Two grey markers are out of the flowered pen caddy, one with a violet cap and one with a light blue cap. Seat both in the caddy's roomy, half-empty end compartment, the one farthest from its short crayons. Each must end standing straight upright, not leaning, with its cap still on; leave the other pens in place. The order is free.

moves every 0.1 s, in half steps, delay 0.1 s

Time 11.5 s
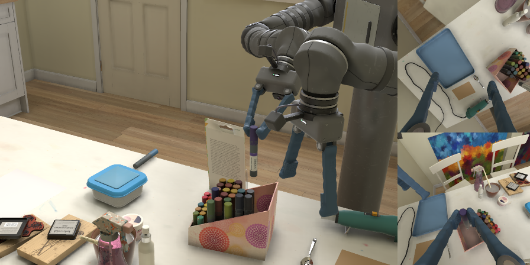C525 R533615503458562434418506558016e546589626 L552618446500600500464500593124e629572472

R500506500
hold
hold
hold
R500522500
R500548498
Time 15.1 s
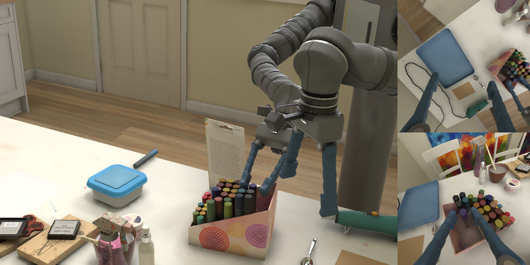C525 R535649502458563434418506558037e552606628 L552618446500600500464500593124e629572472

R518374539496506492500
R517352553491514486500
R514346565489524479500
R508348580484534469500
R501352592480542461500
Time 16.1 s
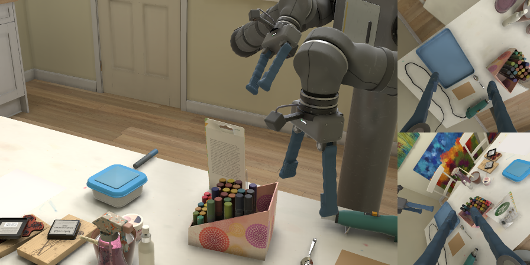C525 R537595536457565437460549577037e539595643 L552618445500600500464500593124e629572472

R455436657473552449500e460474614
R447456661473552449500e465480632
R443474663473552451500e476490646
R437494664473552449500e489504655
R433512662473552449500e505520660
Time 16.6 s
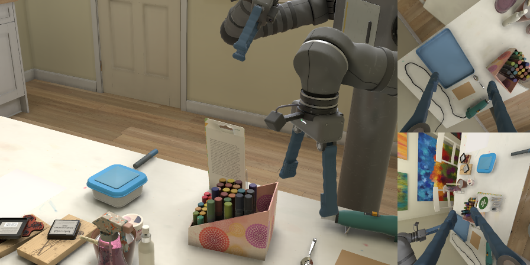C525 R526584568458567439509570571037e531592667 L552618446500600500464500593124e629572472

R429528658473552449500e523534659
R424542652473550449500e539546654
R422558647473550449500e554556643
R420572639473550449500e565562631
R419588629473552451500e574566614
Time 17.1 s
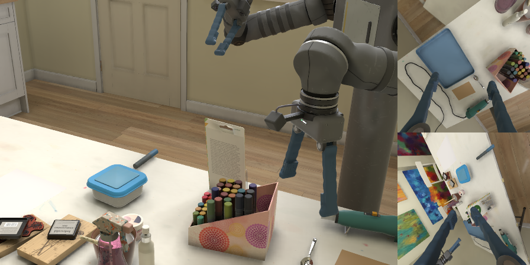C525 R511591600461569439557570544037e536600699 L552618446500600500464500593124e629572472

R418600619473552451500e580566598
R418612607473552451500e580566578
R419622595473550451500e575564556
R420632579473550453500e570566534
R421642564475550453500e563566513
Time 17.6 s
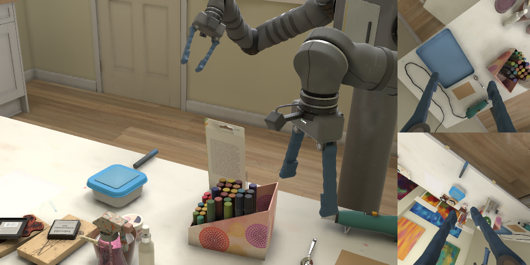C525 R494613623465571439588548505037e552614719 L552618446500600500464500593124e629572472

R424650546473552453500e552566491
R428656530475550453500e543564474
R432660510476546457500e534564456
R440662493480540463500e525560441
R445660475484532473500e518556429
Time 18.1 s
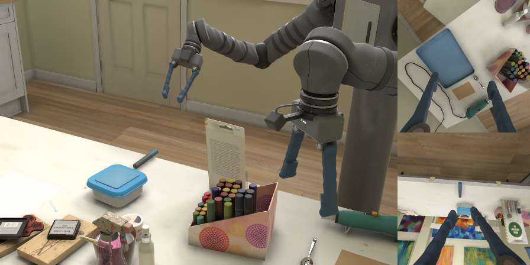C525 R480641631467571438594517470037e563628718 L552618446500600500464500593124e629572472

R452652463489524481500e512550421
R464630458
R474598461498508496500
R484558473
hold
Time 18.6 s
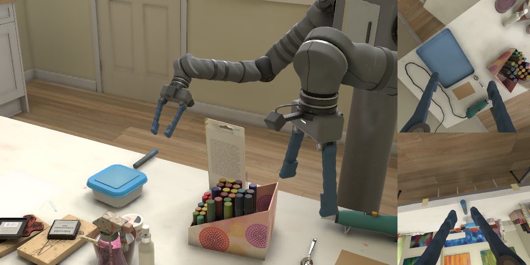C525 R470673625468571437589499454037e565637703 L552618446500600500464500593124e629572472

hold
hold
hold
hold
R489522479
R480542459
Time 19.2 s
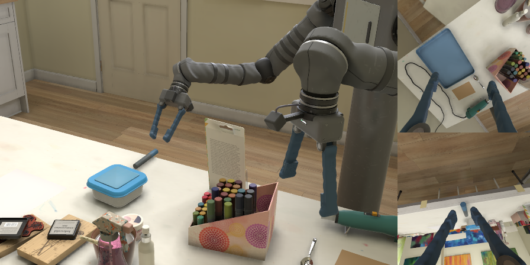C525 R469674624467571437589500454037e565638701 L552618446500600500464500593124e629572472

R475554447
R477550453
R484534471
hold
R498506496
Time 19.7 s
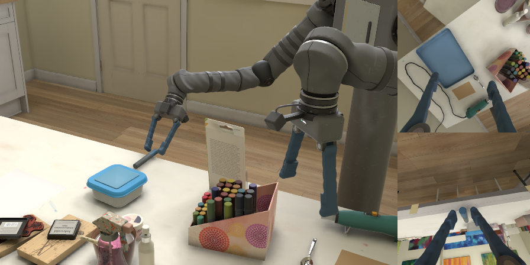C525 R465683615468571437589500454037e562638691 L552618446500600500464500593124e629572472

hold
hold
R500500500500500500464
hold
hold
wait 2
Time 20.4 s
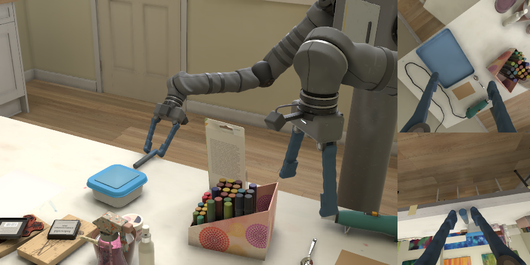C525 R465684615467571437589500454031e562638691 L552618446500600500464500593124e629572472

hold
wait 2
R498486496
R498462492
R495428484502496504500
R495392474506490508500
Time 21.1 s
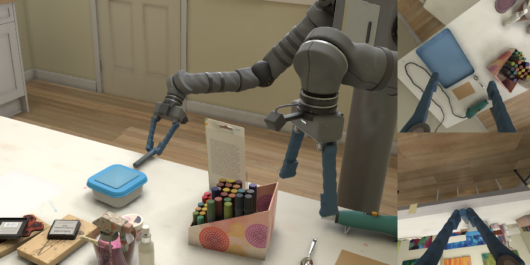C525 R464682614467571437589500454017e561637691 L552618446500600500464500593124e629572472

R494366464511480515500
R498350458519468525500e447452491
R503346452526454535500
R511344443530444542500
R517348437535438548500
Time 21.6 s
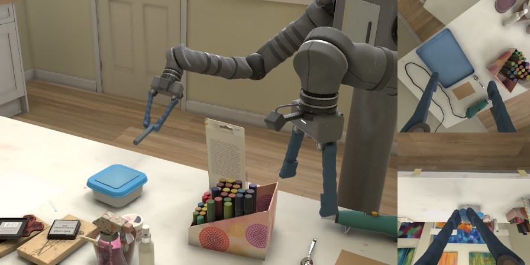C525 R464655607468572439594516469017e553630691 L552618446500600500464500593124e629572472

R524350431535436550500
R530356424535436550500
R537362418535436550500e447424447
R547368411535436550500e453424439
R557376405535436550500e460426430
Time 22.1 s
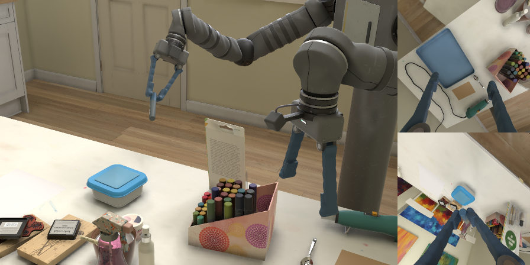C525 R469624592468576443584551520017e540614684 L552618446500600500464500593124e629572472

R564386398535438550500
R572398392535438550500
R580410387535436552500
R588422383535436552500
R593438379535436550500
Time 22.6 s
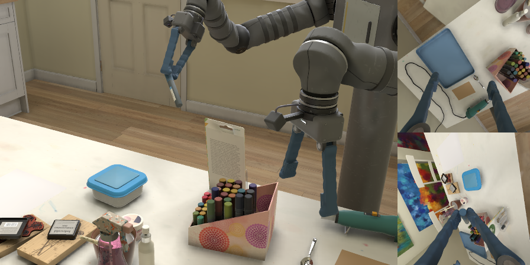C525 R482601571464577447541564565017e533598668 L552618446500600500464500593124e629572472

R599450376535436550500e506448399
R603466376535436550500e516456397
R607480376535436552500e524464396
R609496376535438552500e531472400
R611514378535438552500
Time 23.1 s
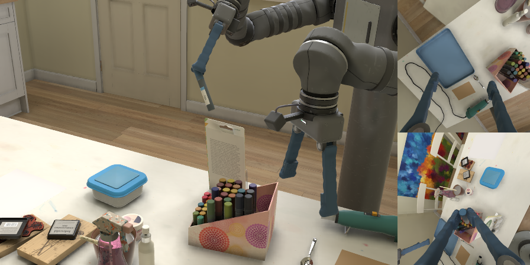C525 R503591545460577450483548586017e535587648 L552618446500600500464500593124e629572472

R612532382533440548500
R608552388529444544500
R601572398524454537500
R589592411517466525500
R570600432509480516500
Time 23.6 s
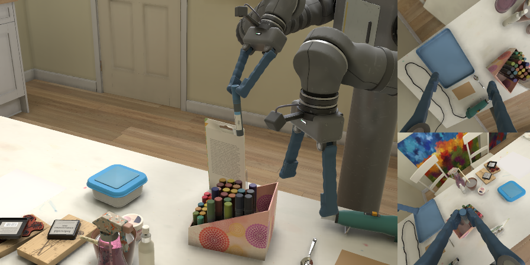C525 R526598521454574450437513577016e543585629 L552618446500600500464500593124e629572472

R548598457
R527576478500496502500
R512546491
hold
hold
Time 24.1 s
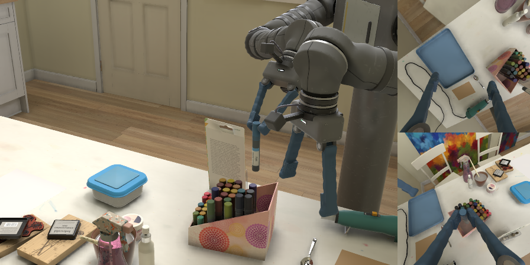C525 R536616511454572449430505571016e549592623 L552618446500600500464500593124e629572472

hold
hold
R500522502
R502548502
R504580500
